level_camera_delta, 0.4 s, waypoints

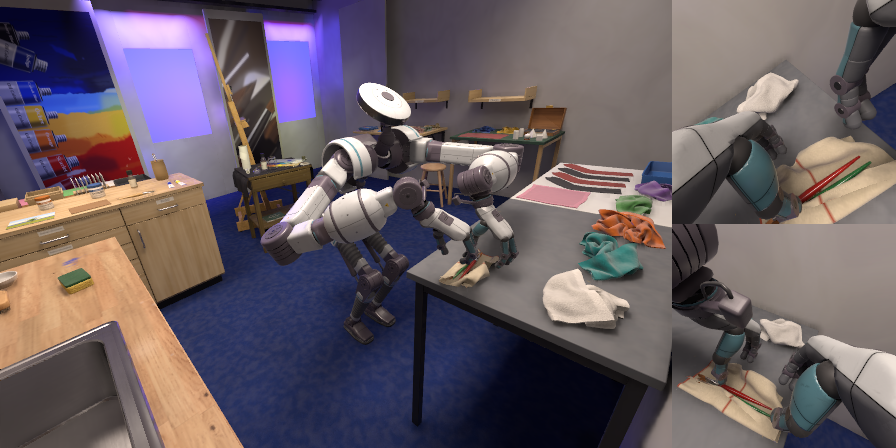R 324 495 824, 20 95 25, 76 1 -65, 40, tips 22 28 153, 30 88 155, 6 88 155. L 454 552 887, -12 98 14, -66 -18 73, 72, tips 22 -12 153, 30 -104 155, 5 -104 155. Base. Camera 1407, -3 41 91, 100 8 0

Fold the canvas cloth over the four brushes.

R500500500500500500501t500500501i500500500m500500499 L499493501505500504499t500500500i500499500m500500500
